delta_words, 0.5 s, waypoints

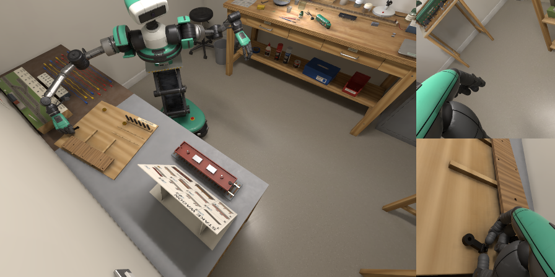R -927 982 732, 0 100 0, 60 0 -80, 6, tips 18 31 107, 18 62 108, 6 44 74, -10 41 66, -21 39 59. L 174 797 1185, 0 100 0, -58 -1 82, 96, tips 15 12 123, 21 -106 124, 4 -106 125, -13 -107 122, -28 -104 102. Base. Camera 1826, -5 84 55, 100 5 0

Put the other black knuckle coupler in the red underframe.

R right 0 close 6t500504500i501492500m500500500r500500500l500500499 L right 0 B500500500
